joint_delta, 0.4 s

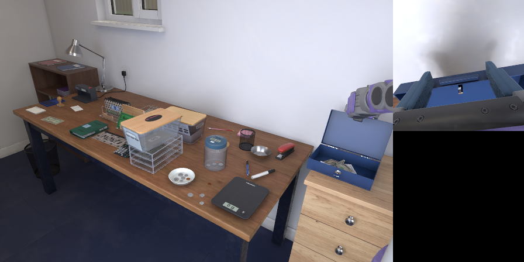R joints -13 27 -9 9 -86 10 -76, 891 263 302, 91 -7 -40, -8 -100 0, 94. Torso joints 174. Base. Camera -423 247 746, 74 51 -45, 57 -82 1

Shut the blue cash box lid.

R506501497499494500505470 B500500500
